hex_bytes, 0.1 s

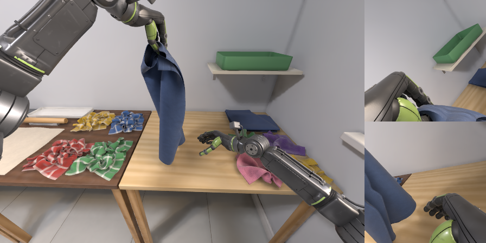R 84 420 474, -82 57 4, 4 -1 100, 80, tips 15 -1 124, 21 94 125, 4 94 125, -13 95 122, -27 95 107. L -65 45 522, 21 89 41, -41 46 -79, 2, tips 14 -30 123, 21 -47 125, 7 -48 126, -12 -47 122, -28 -89 109. Base. Head 2 32. Camera 1325, 0 53 85, 100 0 0

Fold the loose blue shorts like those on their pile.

8008008008008008002AB800800800800800800800800800800800800800800800800800800800800800FFF800800800800800800800800800800800800800800800800800800800800
